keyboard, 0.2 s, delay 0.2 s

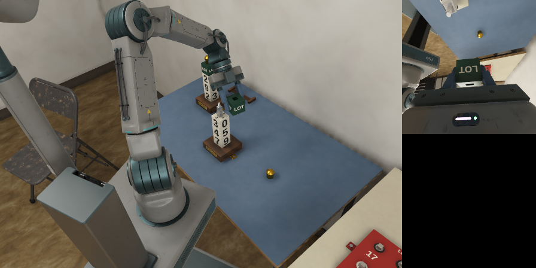R 47 687 842, 26 78 -56, 91 0 41, 49. Base. Camera 985, -7 69 72, 99 10 0

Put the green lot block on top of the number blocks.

> a19 f2 w26 q4 x10
